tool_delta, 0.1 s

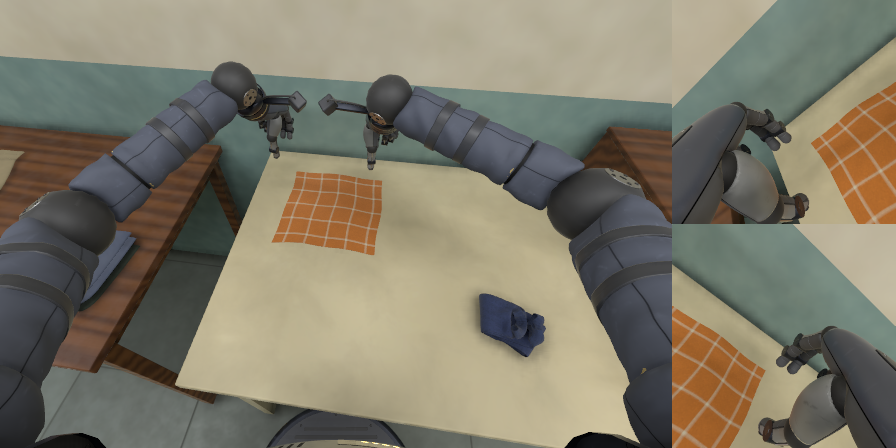R 82 453 550, 0 100 1, 12 -1 99, 57, tips 15 11 124, 24 83 126, 7 83 125, -10 40 66, -21 39 60. L -130 452 586, 0 100 1, -22 1 -98, 56, tips 15 -11 124, 23 -83 125, 6 -83 125, -10 -40 66, -21 -39 59. Base. Head 0 53. Camera 639, 0 79 61, 100 0 0

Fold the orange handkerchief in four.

R496498549500500500499t500500500i500500500m500500500r500500500l500500500 L504501550500500500501t500500500i500500500m500500500r500500500l500500500 B500500500
